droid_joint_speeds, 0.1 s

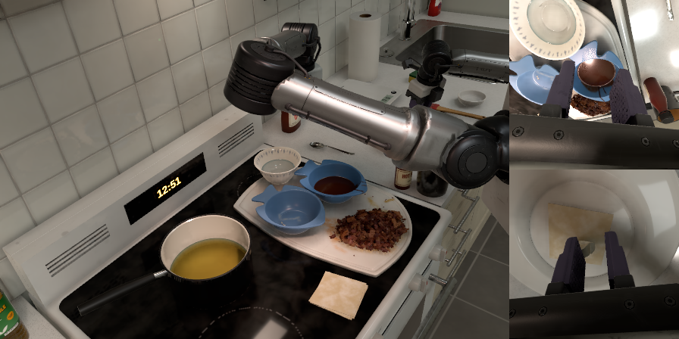R joints 76 4 -76 80 -115 91 45, 565 81 991, 19 9 -98, 45 -89 0, 25. L joints -18 116 16 111 -69 78 40, 423 451 1127, 1 0 -100, 23 -97 0, 40. Torso joints 422. Base. Camera -595 606 1677, 81 -1 -58, -9 -99 -10

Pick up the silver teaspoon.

[0.00, 0.00, 0.00, 0.00, 0.00, 0.00, 0.00, 0.74, -0.23, 0.27, 0.07, 0.08, -0.13, -0.40, 0.73, 0.68, 0.000, 0.000, 0.000, 0.00]
